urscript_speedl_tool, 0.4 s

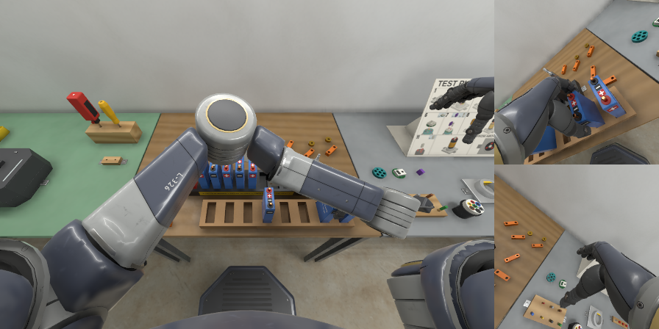R 493 303 345, 1 100 0, -1 0 100, 96, tips 15 -12 123, 21 106 124, 4 106 125, -13 107 122, -28 104 102. L 248 501 230, 0 100 0, 0 0 -100, 77, tips 15 0 125, 24 -92 125, 7 -93 125, -10 -41 66, -21 -39 60. Base. Head 0 54. Camera 627, 0 81 58, 100 0 0

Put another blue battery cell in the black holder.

speedl(in_tool([0.000, 0.000, 0.000, 0.00, 0.00, 0.00]), a=5) # right
rq_move(0) # right
set_thumb([0.000, 0.000, 0.000]) # right
set_index([0.000, 0.000, 0.000]) # right
set_middle([0.000, 0.000, 0.000]) # right
set_ring([0.000, 0.000, 0.000]) # right
set_little([0.000, 0.000, 0.000]) # right
speedl(in_tool([0.000, 0.000, 0.004, 0.00, 0.00, 0.00]), a=5) # left
rq_move(121) # left
set_thumb([0.001, -0.048, -0.003]) # left
set_index([-0.002, 0.024, 0.000]) # left
set_middle([-0.001, 0.023, -0.003]) # left
set_ring([0.000, 0.000, -0.005]) # left
set_little([0.000, 0.000, -0.005]) # left
set_base([0.000, 0.000, 0.000])
set_head([0.00, 0.00])
